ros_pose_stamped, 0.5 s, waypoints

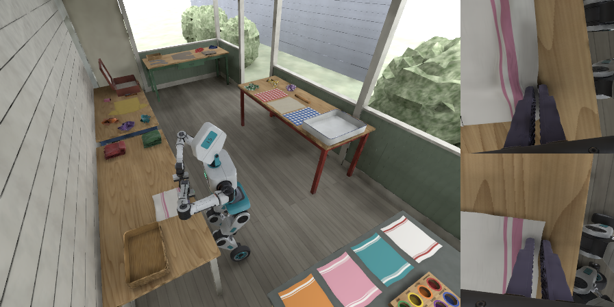R 346 -209 13, 9 1 -100, -99 -6 -9, 10. L 336 6 15, 9 0 -100, -99 -6 -9, 7. Base. Camera 295 1222 1506, -21 -74 -64, -95 32 -5
right_pose: {position: {x: 0.3461, y: -0.2091, z: 0.0134}, orientation: {x: -0.727, y: 0.685, z: -0.029, w: 0.032}}
right_gripper: {position: 0.0101}
left_pose: {position: {x: 0.3363, y: 0.0060, z: 0.0153}, orientation: {x: -0.727, y: 0.685, z: -0.031, w: 0.031}}
left_gripper: {position: 0.0067}
base: {forward: 0.0000, left: 0.0000, turn_left: 0.000}

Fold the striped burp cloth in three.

right_pose: {position: {x: 0.3506, y: -0.2087, z: 0.0114}, orientation: {x: -0.727, y: 0.685, z: -0.029, w: 0.032}}
right_gripper: {position: 0.0051}
left_pose: {position: {x: 0.3411, y: 0.0076, z: 0.0120}, orientation: {x: -0.728, y: 0.685, z: -0.030, w: 0.032}}
left_gripper: {position: 0.0063}
